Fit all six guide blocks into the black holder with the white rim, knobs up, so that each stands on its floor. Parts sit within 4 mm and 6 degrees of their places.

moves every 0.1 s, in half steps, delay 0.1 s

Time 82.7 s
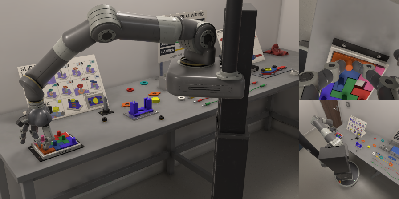C522 R386682577500600504420497560010t500482675i530595676m500515678r470598675e461553549

Rt500499500m500501500r500501500
Rt500498500m500502500r500501500
Rt500496500m500503500
R500496500t500495500m500504500
R500480500t500487500i500514493m500512500r500513492
R500460500t500480500i500517491m500520500r500515491
R502434500t500482500i500517490m500519500r500516490
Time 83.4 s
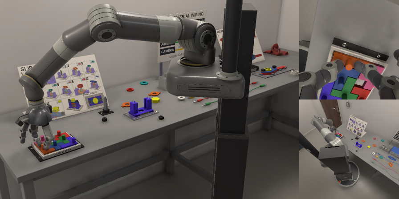C522 R386680577500600504420497560022t500476676i530597675m500521678r470600674e461551549

R502416500i500515489r500514490
R500402502i500513490m500506500r500510492e524448493
R500400502i500510492r500507494e526448495
R500416500i500506495r500505496
R500440502r500505496
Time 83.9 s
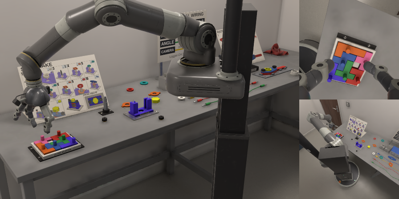C522 R386657577499600504420497560059t500458676i530622660m500540678r470620661e467537547

R500470502
Ri500501499
hold
R500500500r500502498
hold
